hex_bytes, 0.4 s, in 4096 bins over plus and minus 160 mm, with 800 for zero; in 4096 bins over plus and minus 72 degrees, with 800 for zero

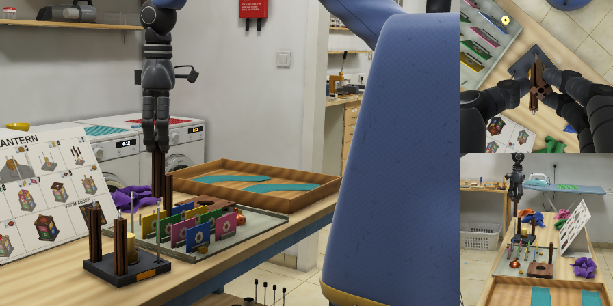R -149 211 1211, 0 100 -2, -1 -2 -100, 12, tips 0 -18 176, 15 17 178, -15 16 178. Camera 506, 0 19 98, 100 -2 0

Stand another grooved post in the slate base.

7FB7F88577F88077F2FFF800800800800800800800800800
